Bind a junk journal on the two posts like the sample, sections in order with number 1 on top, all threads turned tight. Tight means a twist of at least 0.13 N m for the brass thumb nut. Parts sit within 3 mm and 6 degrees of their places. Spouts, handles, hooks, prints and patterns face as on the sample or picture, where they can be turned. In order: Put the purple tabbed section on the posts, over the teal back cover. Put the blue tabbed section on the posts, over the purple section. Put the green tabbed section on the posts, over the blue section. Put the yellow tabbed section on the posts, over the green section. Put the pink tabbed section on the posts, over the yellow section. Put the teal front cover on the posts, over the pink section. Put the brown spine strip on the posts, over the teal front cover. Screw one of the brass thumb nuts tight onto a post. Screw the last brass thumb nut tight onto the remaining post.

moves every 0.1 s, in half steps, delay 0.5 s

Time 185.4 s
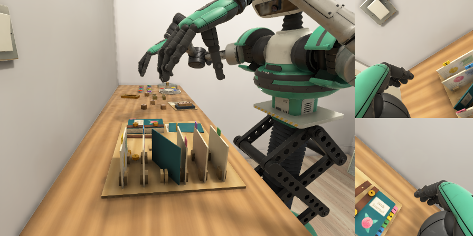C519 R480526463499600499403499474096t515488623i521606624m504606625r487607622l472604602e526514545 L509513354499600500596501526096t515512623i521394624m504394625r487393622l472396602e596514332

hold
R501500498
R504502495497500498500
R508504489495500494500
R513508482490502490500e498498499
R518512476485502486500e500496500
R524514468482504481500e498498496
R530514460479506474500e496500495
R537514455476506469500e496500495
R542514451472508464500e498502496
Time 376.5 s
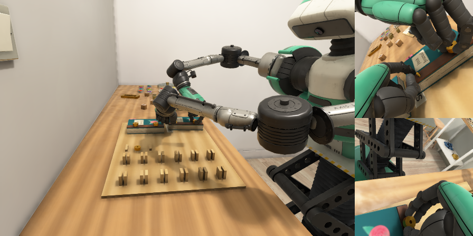C519 R520571452499600501576501435011t514532624i524560625m506558625r490540562l479540556e564510514 L494577440499596527505527404000t533422595i529390621m505460564r490463558l478462554e555536349

R500502500500534500500i497476489m502501501r499501499l500501499
R504502501500536500500t508536481i494473488m500500503
R504502501500536500500r499501499
R504504501500536500500t512535482i490474488m500498501r500502499
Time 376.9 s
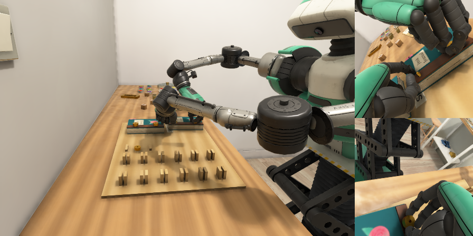C519 R520571452499600500574501433006t512534623i522561625m502550621r491540558l479540553e565511515 L494577440499596527505527404000t533422595i529390621m505460564r490463558l478462554e555536349

R503508502501524498500t510529485i492477491m500489494 Li499510504
R503508502500510497500
Rt510530484i491477491m500487493
Rt511529484m500485491 Li499509503
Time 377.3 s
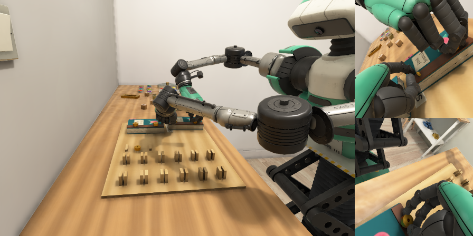C519 R519570452498600500554501416000t509541620i528560625m505548620r490541557l478541551e569511519 L494577440499596527505527404000t533422595i529390621m505460564r490463558l478462554e555536350

Rt511527486i490480492 Li499510503
R500506503t510519491i497482492m500489493r500499501l500500501
R499500504t506498501i502501499m500502498r500499504l501498503 Li499511503
R501496506t505479505i505515501m501513500r500499506l501498504 Li499510503
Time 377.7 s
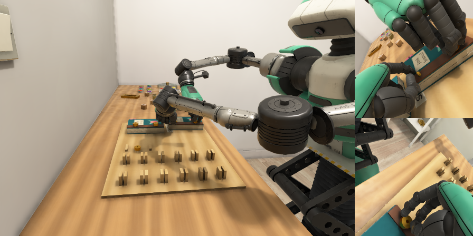C519 R519570452498600500540500408000t508547619i531556625m505550623r490543556l478542551e573512522 L494577440499596527505527404000t533422595i529389621m505460564r490463558l478462554e555536350

R502494507t504476505m501513500r500498508l501498507 Li499511503
Rt504475506i502513502l500499505
Rt504481504i501506501 Li499513504
Rt505484503r500500501l500500501
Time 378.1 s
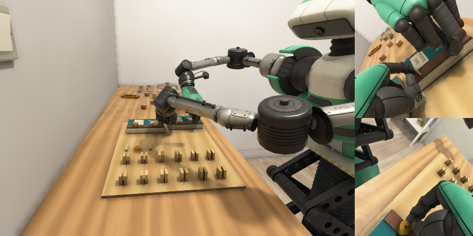C519 R520571452499600500540500408000t510550619i520551624m506554625r490542557l478541552e574512522 L494578441499596527505527404000t533422595i528389621m505460564r490463558l478462554e555536350

R500504503500498500500t506487502r500500501 Li499514504
R504506505497488498500t507491501
R506506505494476495500t506497500 Li498514505
R505506504495480496500t505501500
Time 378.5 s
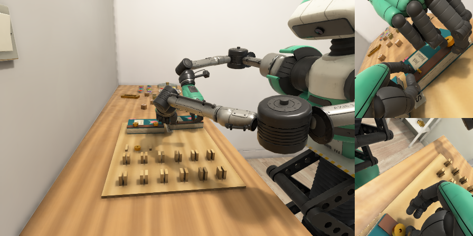C519 R520569452499600499540500408019t511532623i523566625m507567625r490540565l479539559e574512522 L494578441499596526505526404000t533422595i529388620m505460564r490463558l478462554e555536350

R502508501498490499500t502505500 Li498514505
Rt501507499
Rt500508499
Rt500509499 Li498513504
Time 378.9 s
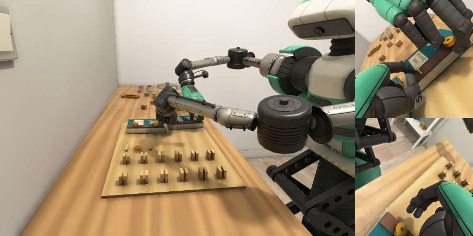C519 R521570453500600498546498411036t516516625i524568625m507568625r490540566l479539559e574512522 L494578441499596526505527404000t533422595i529389621m505460564r490463558l478462554e555536350

Rt499510499
Rt499512499
R500500503498492499500t499512499e497492498
R501500508498484499500t500512498
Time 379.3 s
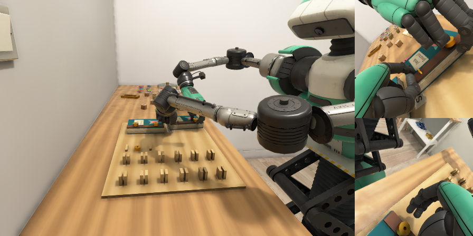C519 R521571454501600497552497415036t518517625i524568625m507568625r490540566l479539559e572513521 L494577441499596527505527404000t533422595i529389621m505460564r490463558l478462554e555536350

R502500511500480500500t501511498 Li498513503
R502500514500478500500t501510498
R502500514500478500500
R502500514500480500500 Li497514504
R500500510500486500500
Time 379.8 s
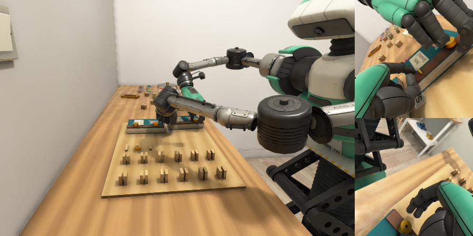C519 R521571454501600496554496416031t515522625i524568625m507568625r490540566l479539559e572512521 L494577441499596527505527404000t533422595i529390621m505460564r490463558l478462554e555536350

Rt502502500
Rt501499500
Rt500495501
Rt499494501
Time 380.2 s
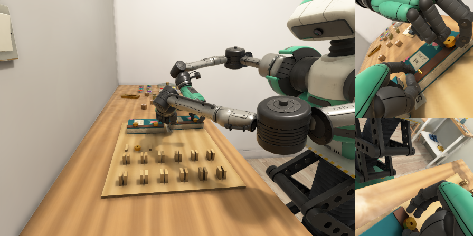C519 R522571457502600496566496425024t514529624i524568625m507568625r490540566l479539559e570512519 L494578441499596527505527404000t533422595i530389621m505460564r490463558l478462554e555537349

R498500499501502498500t499495501
R498500496500504500500 Li497514504
hold
Li497515505
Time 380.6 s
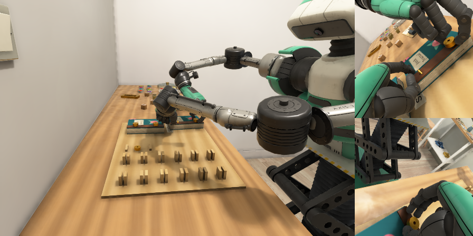C519 R522571458502600496571496430020t516532623i524568625m507568625r490540566l479539559e569512519 L494577441499596527505527404000t533422595i529390621m505460564r490463558l478462554e555536349

hold
hold
Rt500504500m497496500
Rt503523497m498486495
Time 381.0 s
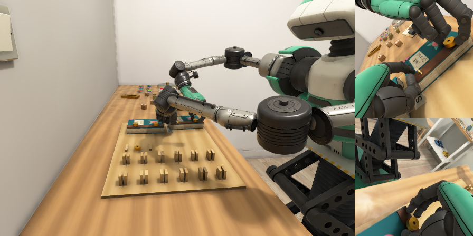C519 R522571458502600497570496428026t515526624i524568625m507568625r490540566l479539559e569512519 L494577441499596527505527404000t533422595i529390621m505460564r490463558l478462554e555536349

Rt504526494m499485493 Li498514504
Rt504528491m500485492
Rt503534484m500485492
hold
Rt498528486
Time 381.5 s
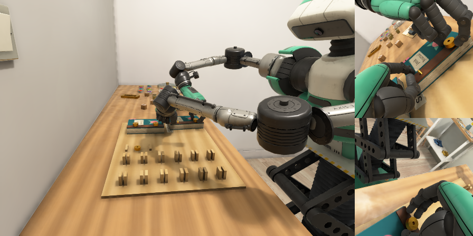C519 R522571458502600496570496428022t515529624i524568625m505565625r490540566l479539559e569512519 L494577441499596527505527404000t533422595i529390622m505460564r490463558l478462554e555536349

Rt492509495i500501500m502488493
Rt499507496i500499500m501491495
Rm501491494 Li499515503
Rt501506496m501490493
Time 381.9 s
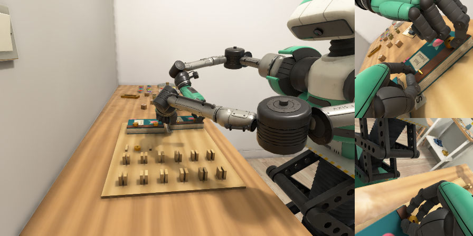C519 R521571458501600496569496428009t523540624i524568625m503562623r490540566l479539559e569512519 L494577441499596527505527404000t533422595i529390622m505460564r490463558l478462554e555536349

Rm502490493
Rm502490493 Li499515504
Rm501490493 Li499516504
Rm499491493
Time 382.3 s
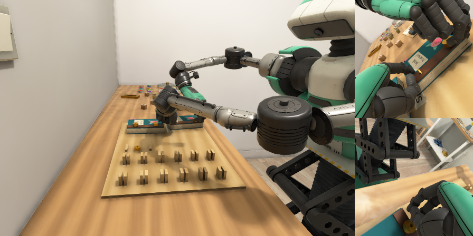C519 R522571457502600496570496428000t520563613i524570626m504554619r490540566l479539559e569512519 L494577441499596527505527404000t533422595i528390621m505460564r490463558l478462554e555536349

R499494502m501491492
R500486500m501491492 Li500517505
R501480498m500494495 Li500516505
R502480497m500498498 Li500517505
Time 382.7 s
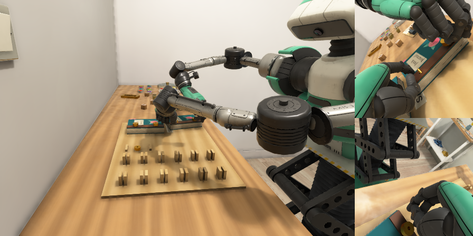C519 R522571458502600496570496428000t521566612i524571626m505548616r490540566l479539559e569512519 L494578441499596527505527404000t533422595i528390621m505460564r490463558l478462554e555536350

R500486497 Li500516504
hold
hold
Li500515504
